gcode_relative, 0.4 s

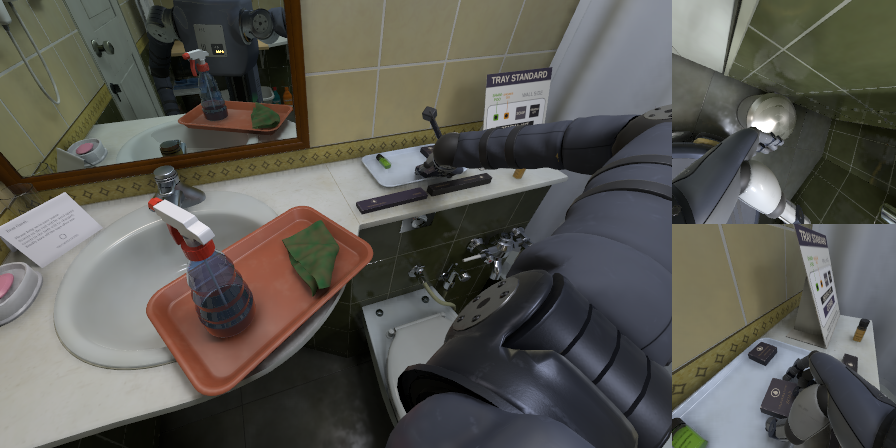R 442 -741 841, 60 -14 -79, -23 -97 0, 35, tips 15 12 124, 15 81 125, 6 43 74, -10 40 66, -22 39 59. L 260 243 483, 69 -70 -20, -22 -46 86, 96, tips 15 12 123, 21 -106 124, 4 -106 125, -13 -107 122, -28 -104 102. Base. Head -44 43. Camera 110 -58 1286, 53 -51 -68, -69 -72 0

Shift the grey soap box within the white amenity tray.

T1 G91 G1 X1.0 Y-0.5 Z-1.7 A0.0 B0.0 C0.0 S16.5
T1 M100 (thumb) 0.4 5.9 -0.4
T1 M100 (index) 0.5 -8.3 -0.4
T1 M100 (middle) 0.0 0.0 -1.1
